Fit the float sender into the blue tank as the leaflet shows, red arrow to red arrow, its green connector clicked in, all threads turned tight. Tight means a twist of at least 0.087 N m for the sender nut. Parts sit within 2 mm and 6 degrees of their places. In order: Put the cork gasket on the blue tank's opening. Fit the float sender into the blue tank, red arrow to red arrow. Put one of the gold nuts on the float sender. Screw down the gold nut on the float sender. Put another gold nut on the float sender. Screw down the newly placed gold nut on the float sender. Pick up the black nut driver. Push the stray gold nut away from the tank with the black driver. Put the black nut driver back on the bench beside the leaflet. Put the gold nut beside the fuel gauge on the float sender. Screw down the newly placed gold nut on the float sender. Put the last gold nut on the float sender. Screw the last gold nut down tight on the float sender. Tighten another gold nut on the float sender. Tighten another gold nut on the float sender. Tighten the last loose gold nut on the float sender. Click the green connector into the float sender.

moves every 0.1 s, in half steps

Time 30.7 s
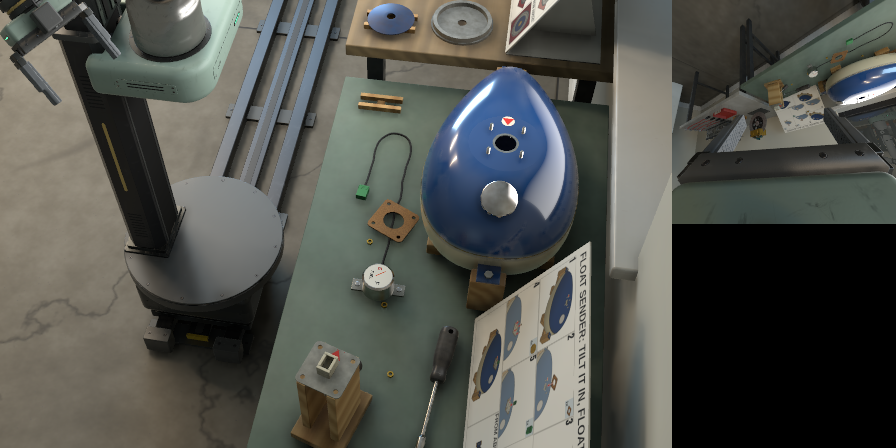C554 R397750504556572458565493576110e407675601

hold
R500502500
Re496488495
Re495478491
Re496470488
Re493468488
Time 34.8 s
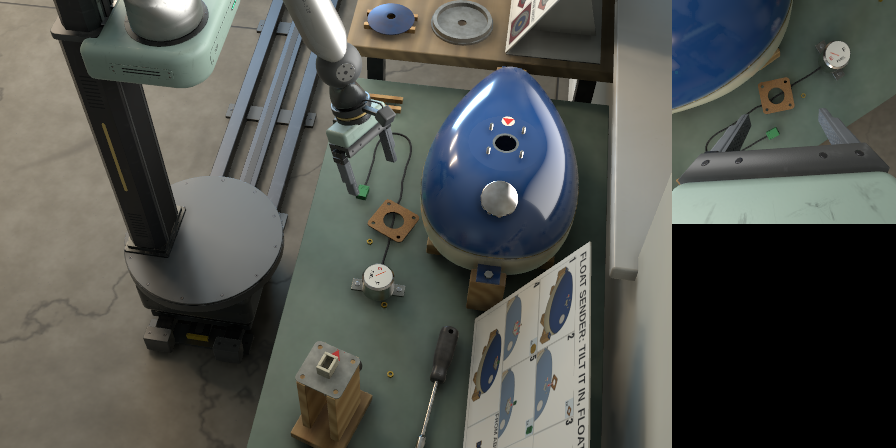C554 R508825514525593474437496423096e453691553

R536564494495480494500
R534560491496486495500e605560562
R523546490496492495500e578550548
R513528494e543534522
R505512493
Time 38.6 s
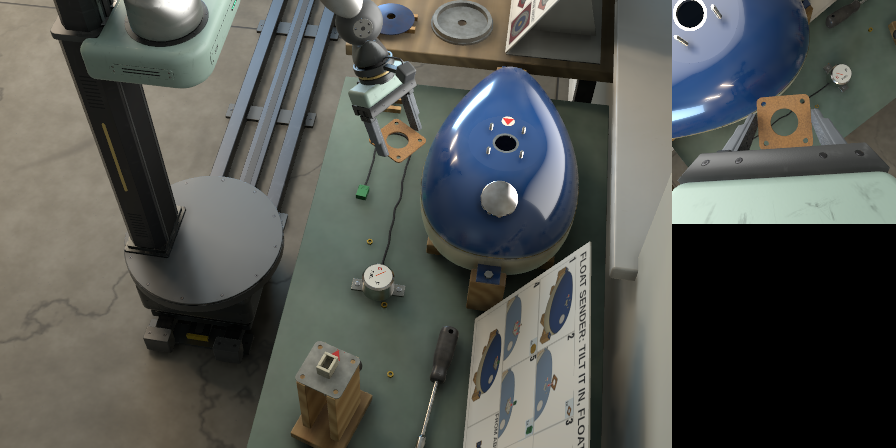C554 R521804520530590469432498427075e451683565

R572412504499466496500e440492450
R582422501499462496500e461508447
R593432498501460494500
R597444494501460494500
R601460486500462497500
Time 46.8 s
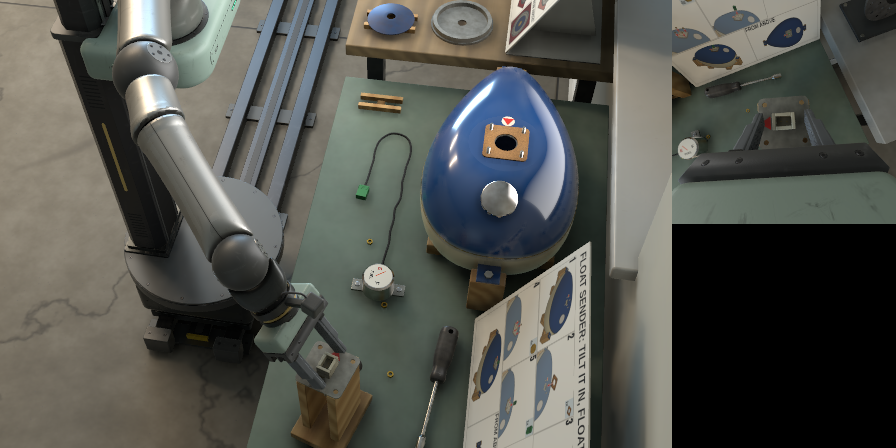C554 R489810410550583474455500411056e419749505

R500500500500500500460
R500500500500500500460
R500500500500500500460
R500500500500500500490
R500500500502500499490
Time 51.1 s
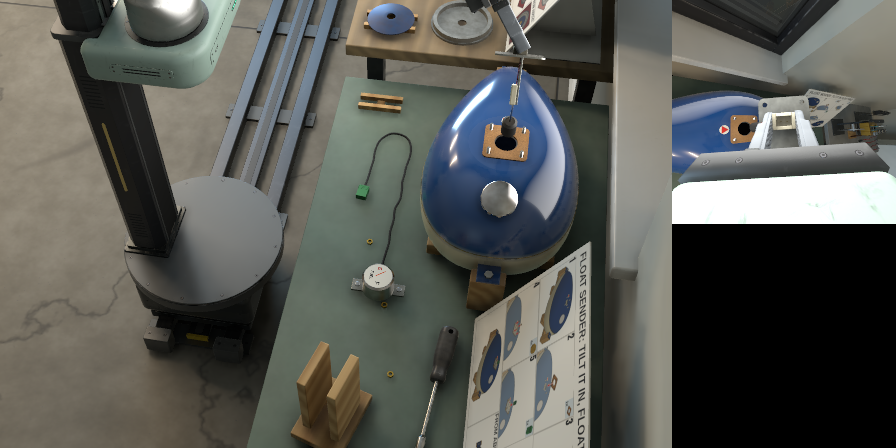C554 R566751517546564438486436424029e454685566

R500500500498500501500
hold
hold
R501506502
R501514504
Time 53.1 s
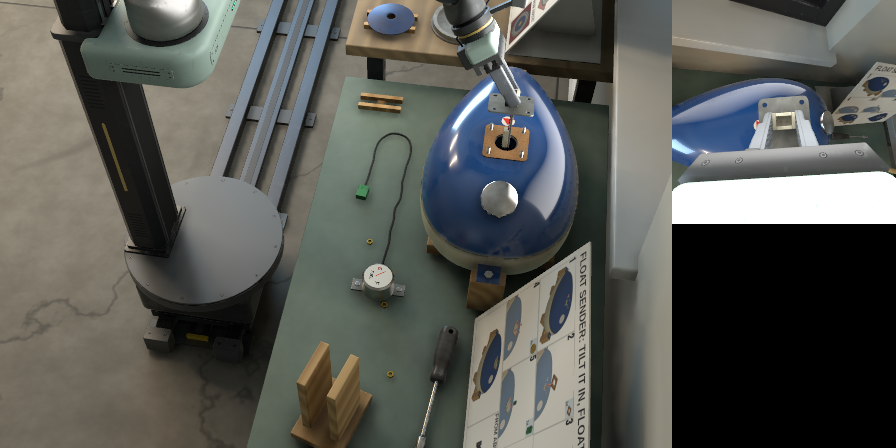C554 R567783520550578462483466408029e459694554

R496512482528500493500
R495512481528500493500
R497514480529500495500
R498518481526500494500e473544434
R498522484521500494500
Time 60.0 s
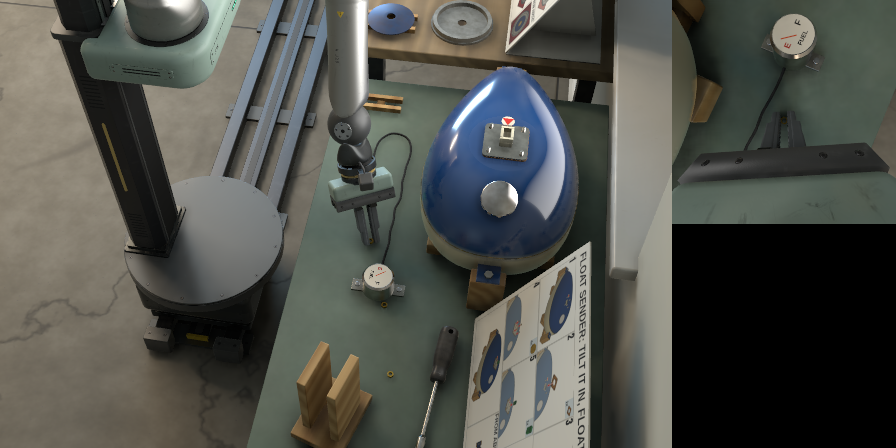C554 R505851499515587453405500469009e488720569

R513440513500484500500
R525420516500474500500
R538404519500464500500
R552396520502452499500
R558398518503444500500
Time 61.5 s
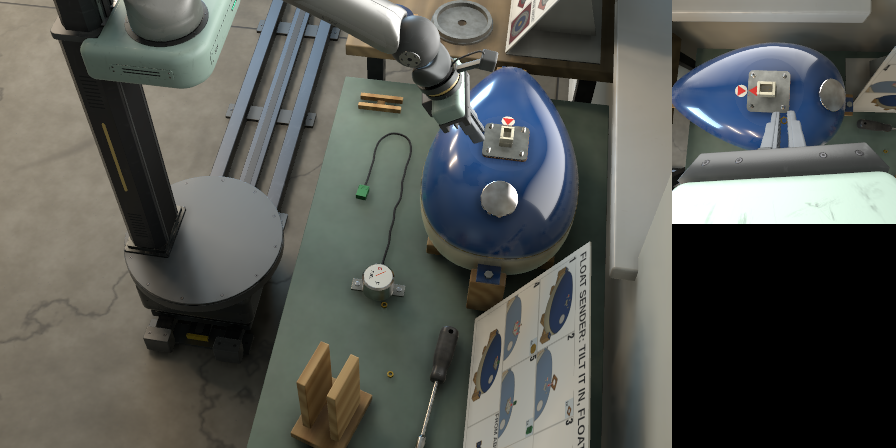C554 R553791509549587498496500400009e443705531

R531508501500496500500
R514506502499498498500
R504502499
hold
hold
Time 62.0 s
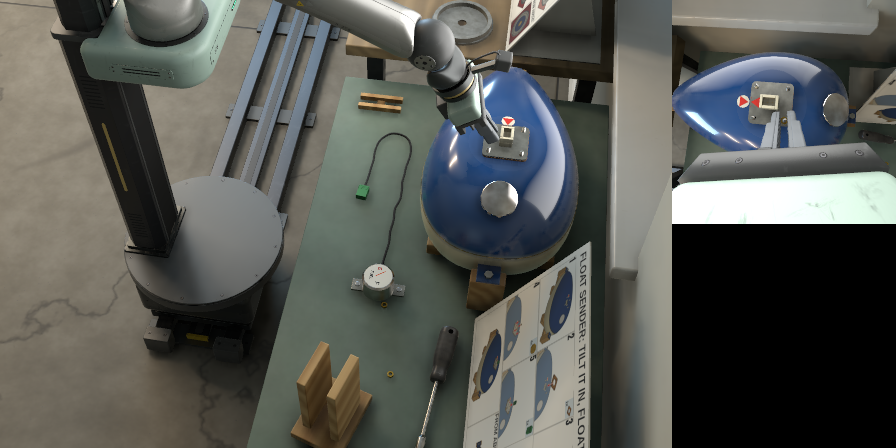C554 R557792509549587499498500400009e446708530

R500508500
R499514498
R500522500
R498526501
R498522501
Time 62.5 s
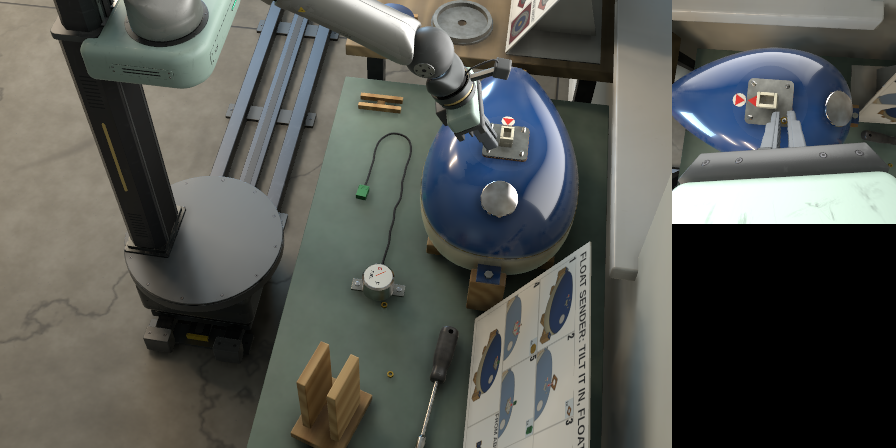C554 R557796509549587499498500400009e447709529

R500516500
R500512500
R500508500
hold
R500504500501504502500
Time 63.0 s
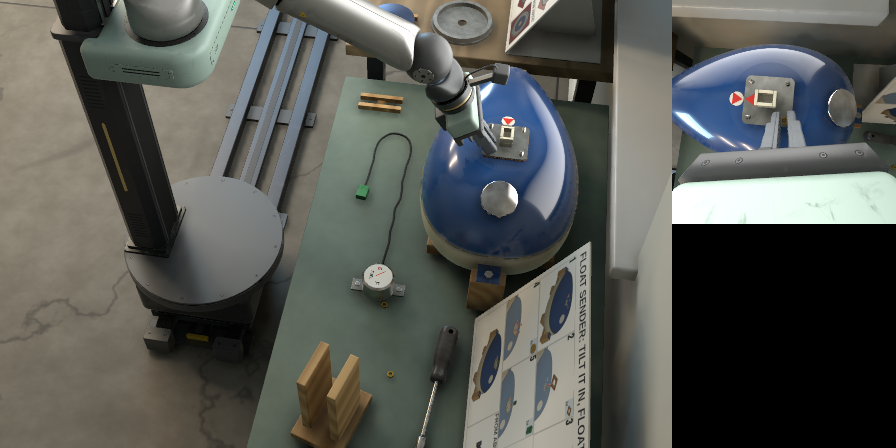C554 R557798509550587499498500400009e448710529

R500504500501520502500
R500504500501540502500
R499506498500562503500
R499506498501582502500
R499506498501590502500e582468619
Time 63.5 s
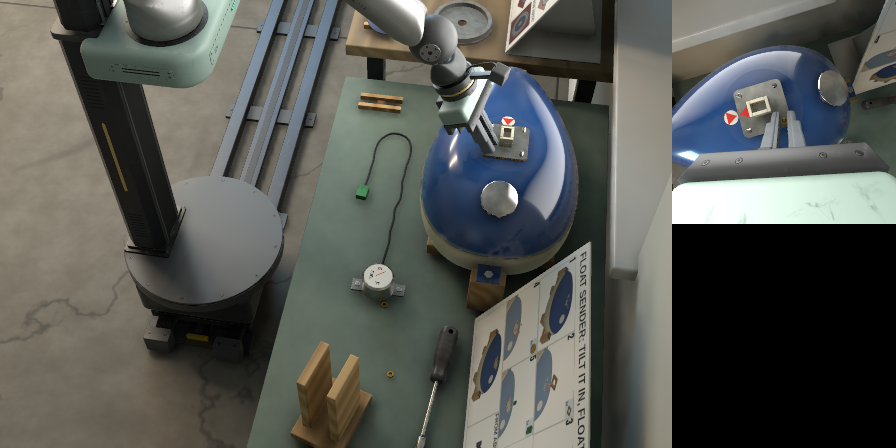C554 R557798508544587477454500411009e459699547

R499506498501592502500
R499504498500592500500
R497504500502590499500
R497504500502580499500
R498502501502568499500
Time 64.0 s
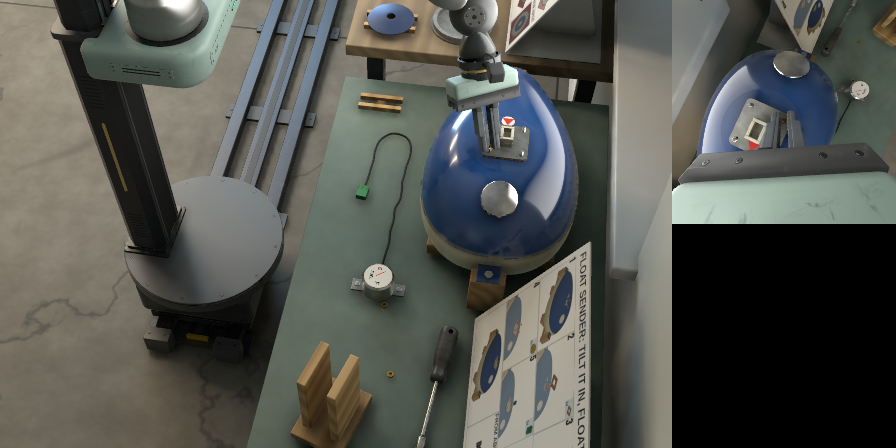C554 R556798508512587452403500476009e478703571

R498502501500550500500
R500502500500530500500e516524500
R501502502502514499500
hold
hold
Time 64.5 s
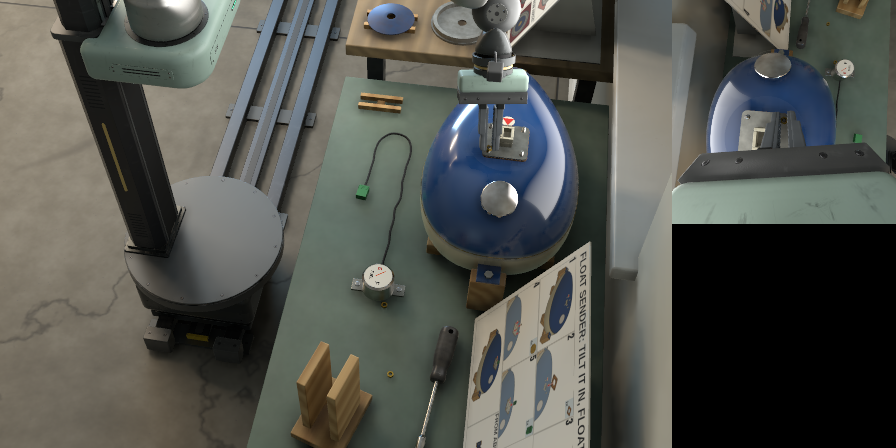C554 R556798508499587451400500502009e483709572

R501502502500502500505
R501502502503500500500
R503504500513472500500
R500504497525440503500
R500504500536420510500
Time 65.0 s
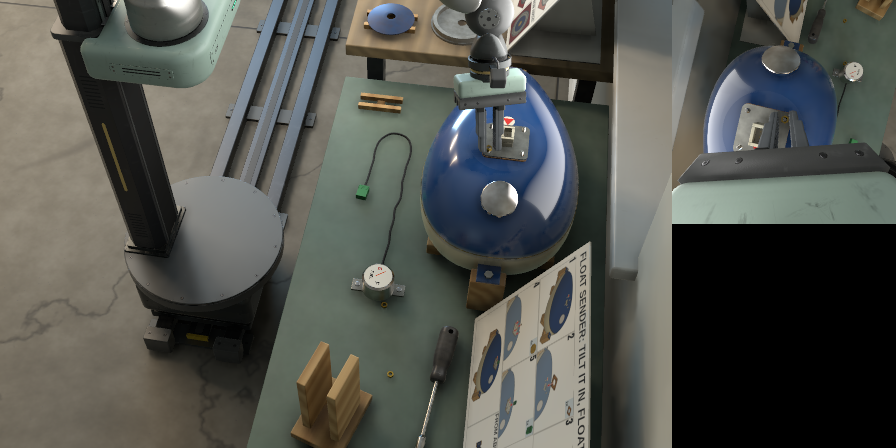C554 R556799508507592460402499481014e478706566

R502504503538410516500
R500504503537406521500
R498504501532404528500
R498504501521402524500
R500502503511400517500
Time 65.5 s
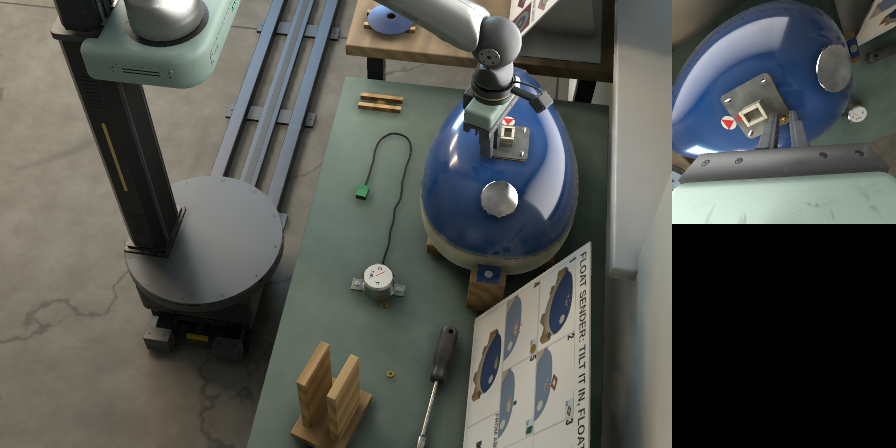C554 R556800509504600498455500411014e474718545

R498500501503400510500
R500502500501400504500e496520482
R499500498500400500500
R499500498500400500500
R501502502500400500500
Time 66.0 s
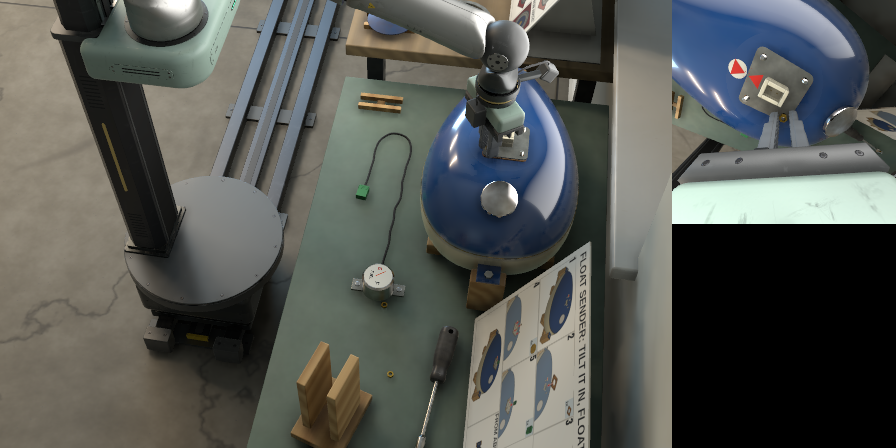C554 R556800509500600500548500412014e473724541

R500500500500400500500
R500498500500400500500
R501500502500400500500
R500502500500400500500
R499500498500402500500e490512485
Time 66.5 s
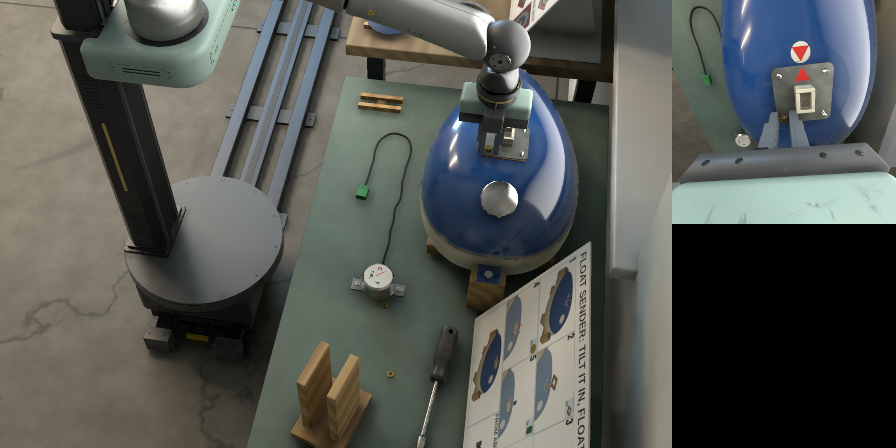C554 R556800509500600500599500490014e472726538

R500500500500400500500
R500500500502402499500
R501500502502414499500
R500500500500430500500
R500500500499452498500
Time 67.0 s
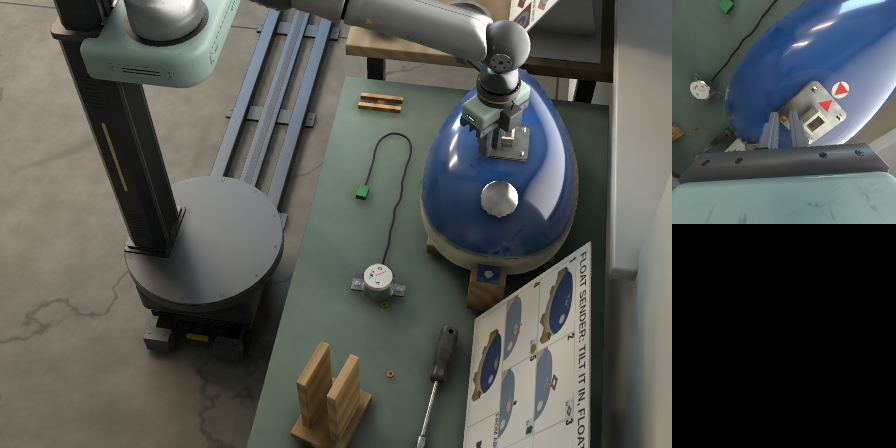C554 R556800509500600500573500568014e471728536

R500500500499472498494
R500500500500494500500
R500500500500516500500
R500500500500554500500
R500500500500588500500
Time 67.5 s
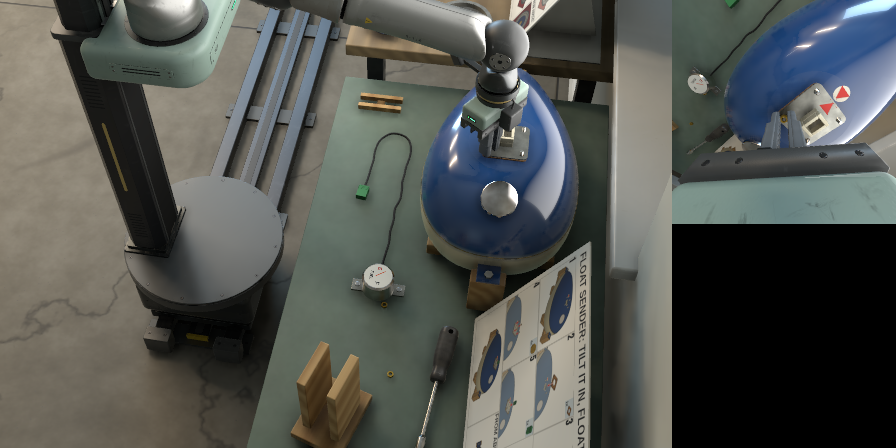C554 R556800509500600500578500562009e470728536

R500500500500602500500e503494508
R500500500500606500500
R500500500500608500500
R500500500500608500500
R500500500500608500500
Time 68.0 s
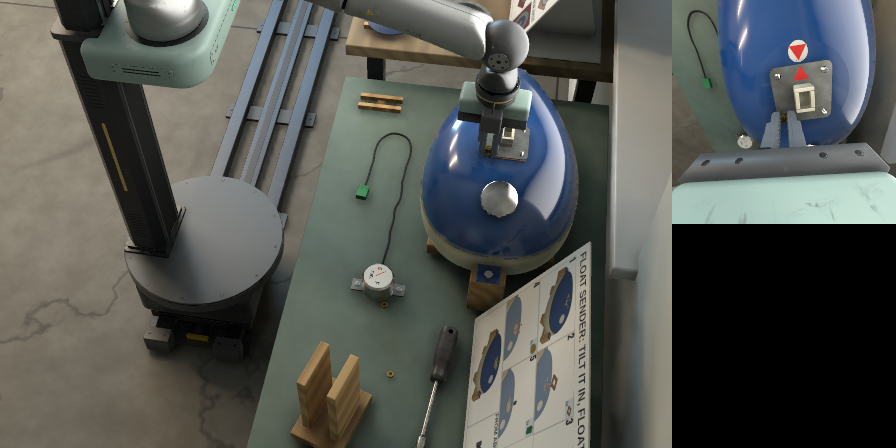C554 R556800509500600500594500466009e472725539

R500500500500610500500
R502500499501608502500e507498512
R502500499501608502500
R502500499500608500500
R502500499499610498500
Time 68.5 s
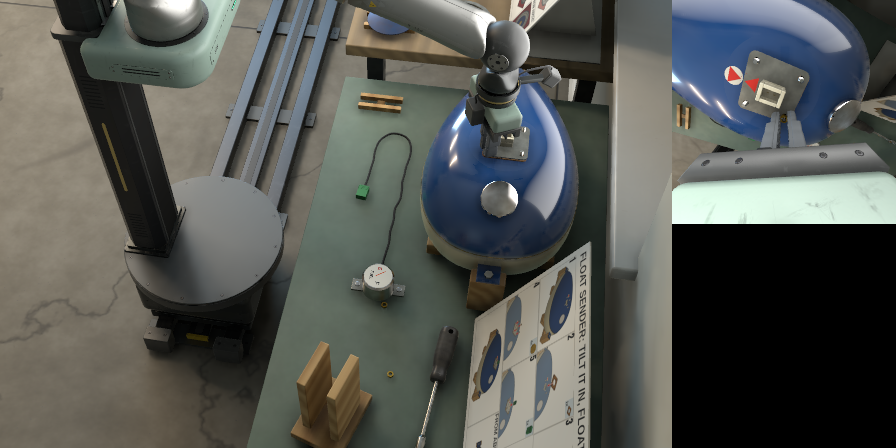C554 R556800509500600500518501402009e474723543

R502500499500608500500
R502500499500608500500e506496511
R502500499498608501500
R502500499500608500500
R502500499500608500500
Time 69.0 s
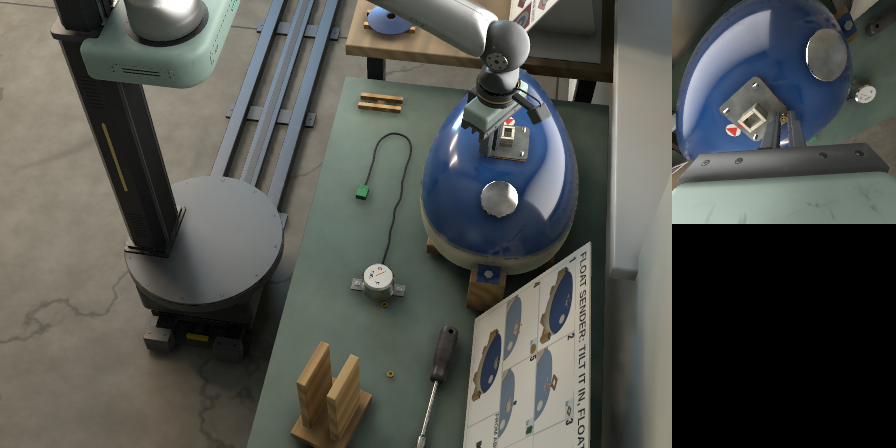C554 R556800509500600500424500436009e476721546

R502500499500608500500
R502500499500608500500
R502500499497608500500
R502498499498608501500e507498512
R502498499500610500500
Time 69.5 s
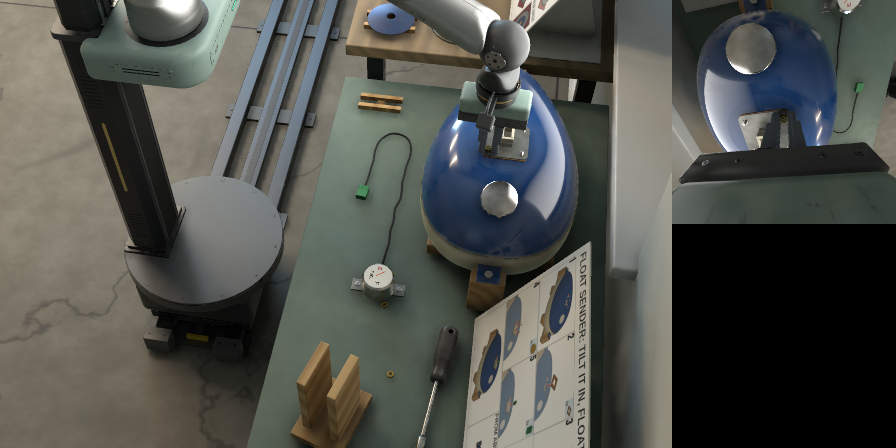C554 R556800509499600500406499534009e479720551

R502498499499608498500
R502498499499606498500
R502498499500602500500
R500498500500588500500
R500498500500552500500
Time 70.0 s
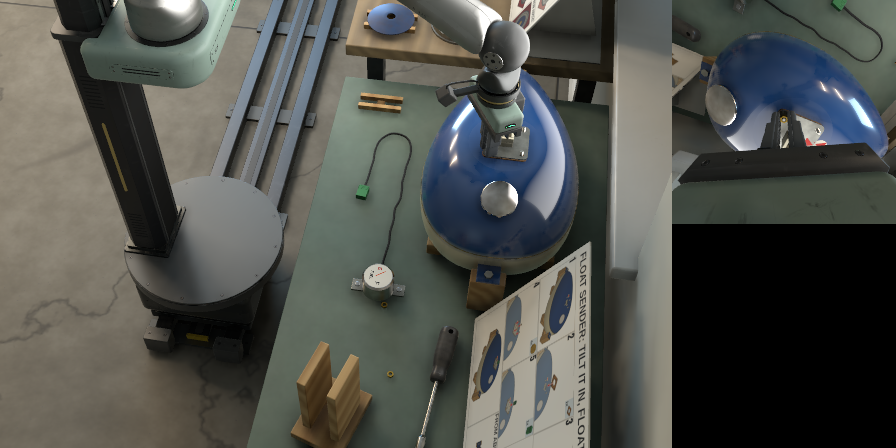C554 R556800509500600501475500597009e481720555

hold
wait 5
R500496500
hold
hold
R500496500500504500505
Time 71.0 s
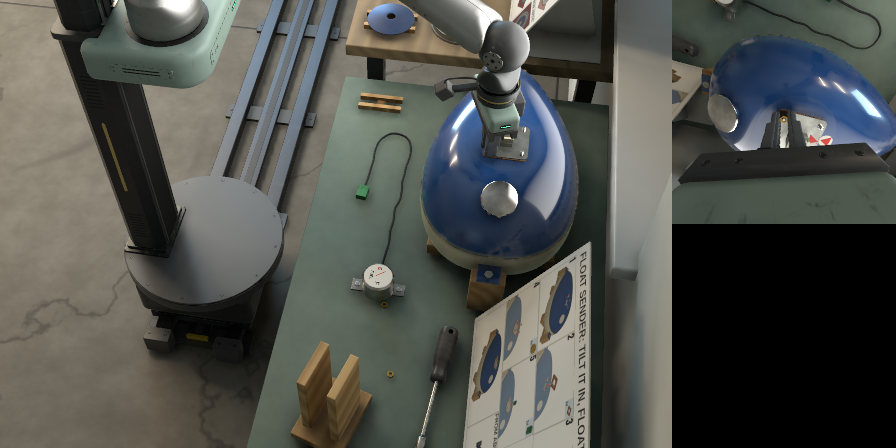C554 R556800509500600501482499598009e481720555

R500496500500498500500
R500498500499458498500
R499502498500414500500
R499502498500394500500
R500502500500388500500e488502479
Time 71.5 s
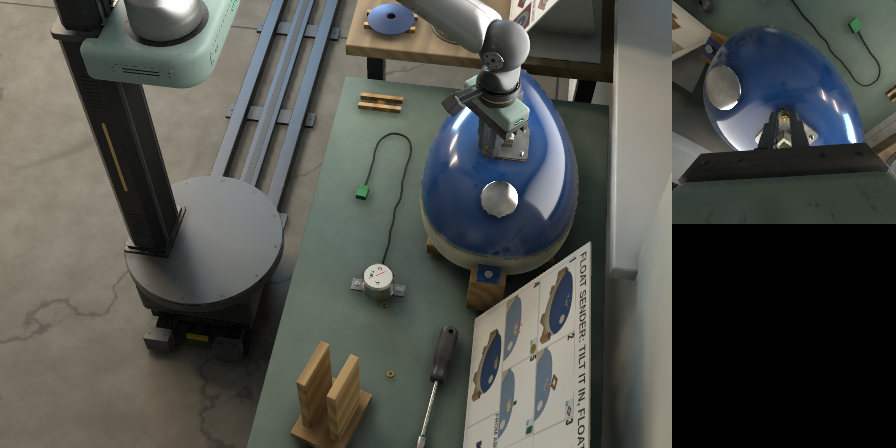C554 R556800509500600500435500576014e480720553

R500500500500386500500
R500500500500386500500
R501500502500384500500
R500500500500384500500
R500502500500386500500
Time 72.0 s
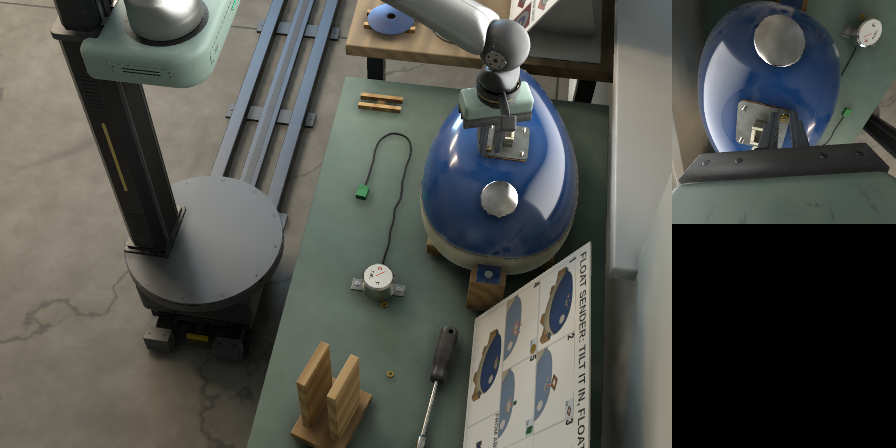C554 R556800509500600500403500475014e477720548

R498502501500386500500
R498500501500386500500e488508479
R500500500500386500500
R502500499500386500500
R500500500500384500500
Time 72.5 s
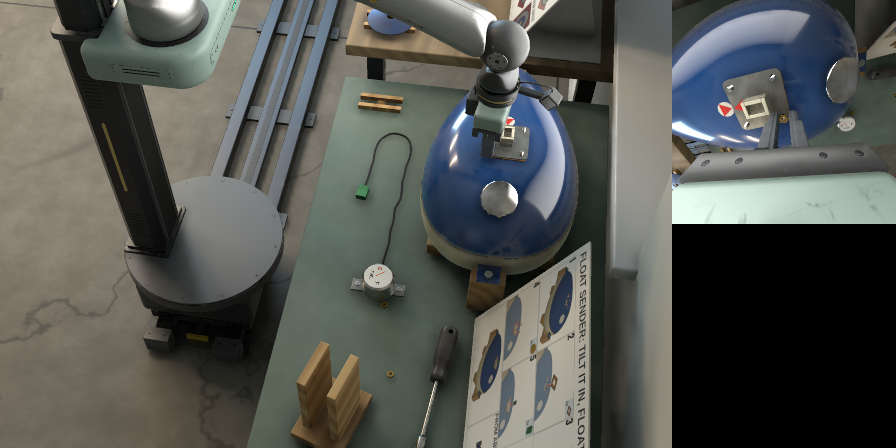C554 R556800509500600500478500402014e475722544

R500500500500384500500
R500500500500386500500
R501500502500386500500
R500500500500386500500
R499500498500386500500e489512480
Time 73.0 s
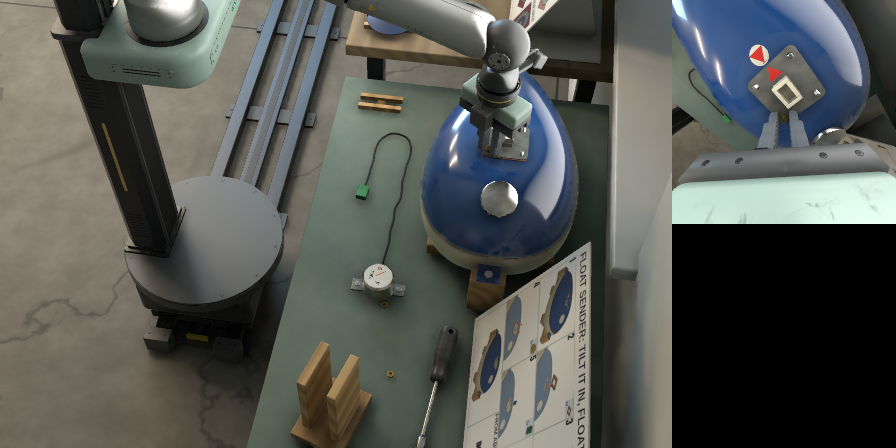C554 R556800509500600500578500437014e473724540

R500500500500384500500
R500502500500384500500
R501500502500388500500
R500500500500400500500
R499500498500414500500
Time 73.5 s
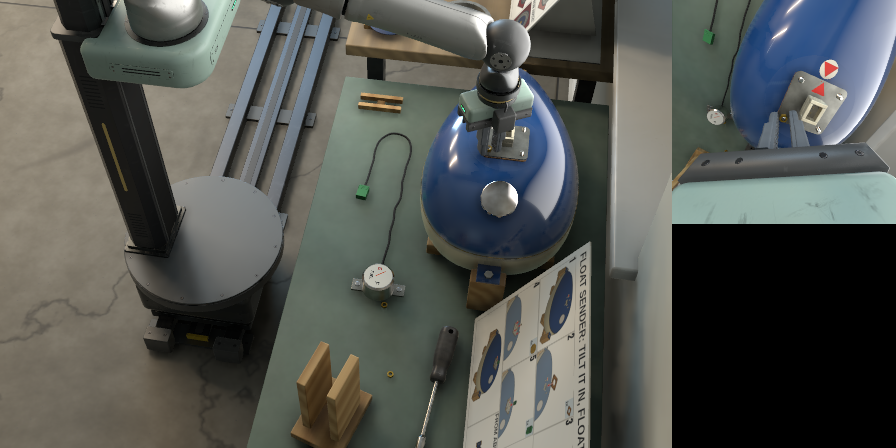C554 R556800509500600500593500538014e471727537

R500500500500440500500
R501500502502466499493
R500500500502490499500
R500500500500516500500
R500500500500554500500
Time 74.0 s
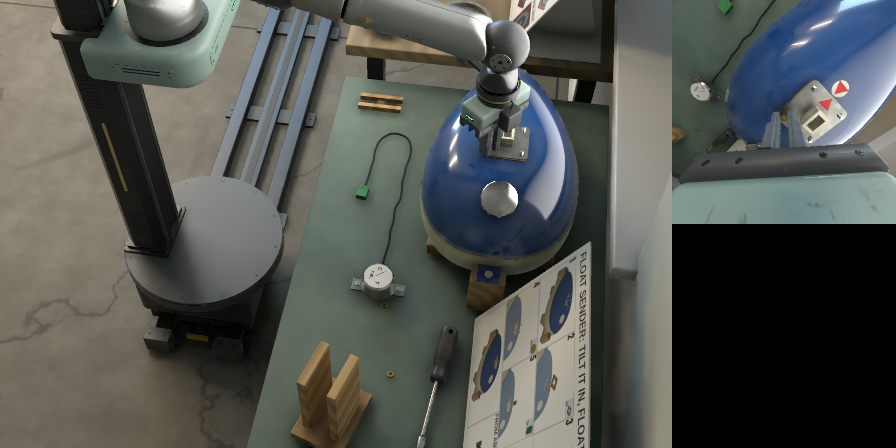C554 R556800509500600500580500559009e471728536

R500500500500588500500e502494506
R500500500500606500500
R500500500500612500500
R500500500498614501500
R500500500500614500500
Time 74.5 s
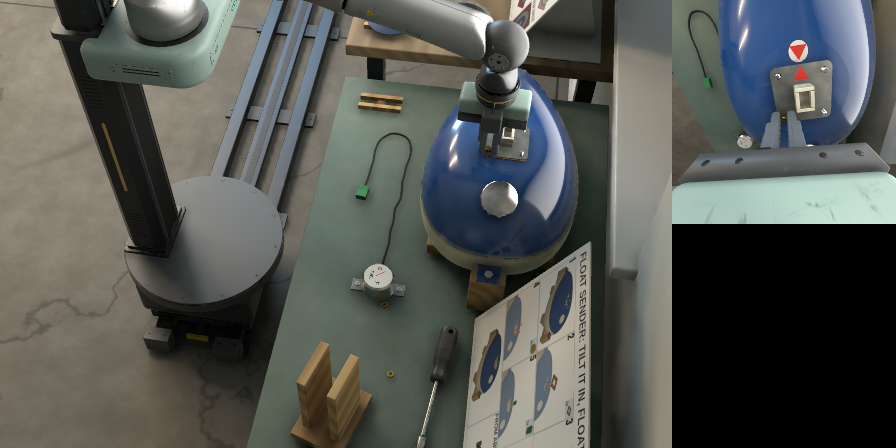C554 R556800509500600500594500466009e472725539

R500500500500614500500e505494509
R500500500500614500500
R500500500500616500500
R502500499500616500500
R502500499500614500500
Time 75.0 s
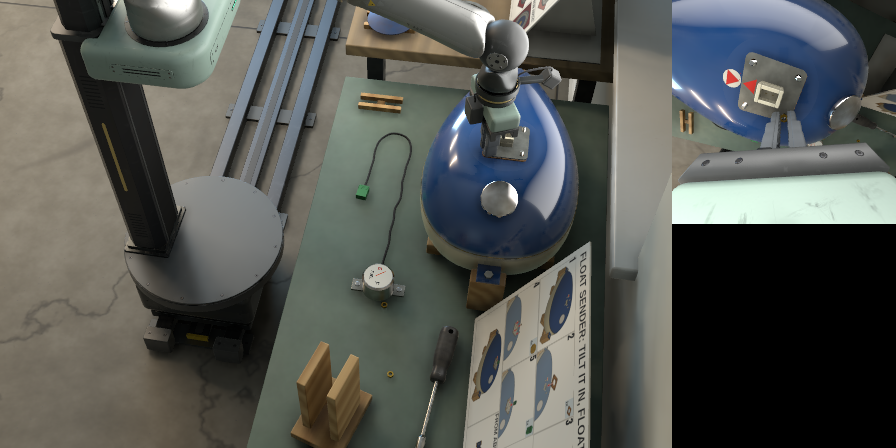C554 R556800509500600500511500401009e474723543

R502500499500614500500
R502500499500616500500
R502500499500616500500e507496512
R502500499500614500500
R502500499500614500500
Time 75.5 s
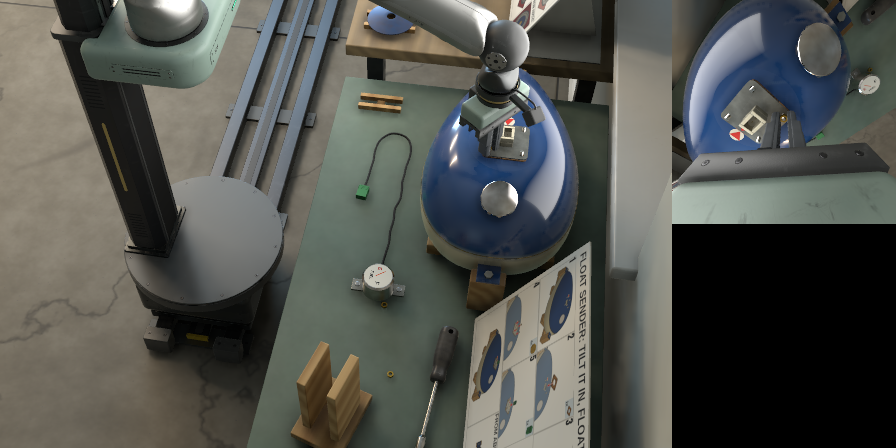C554 R556800509500600500416500445009e476721547

R502500499500614500500
R502498499500614500500
R502498499500614500500
R502498499498614501500
R500498497498614501500e506498513
